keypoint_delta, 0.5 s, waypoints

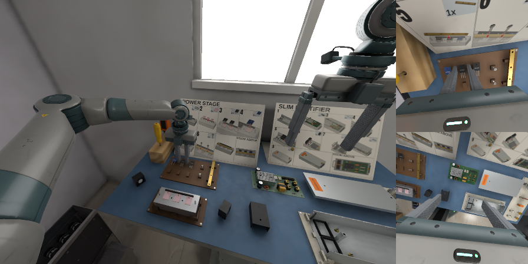R 320 210 285, 0 100 0, 99 0 -15, 128. L -73 454 474, 0 100 0, 97 0 -24, 30. Base. Camera 482, 0 53 85, 100 0 0

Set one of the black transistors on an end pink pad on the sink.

R500500500500500500500500500 L500490500485500503516500495 B500500500
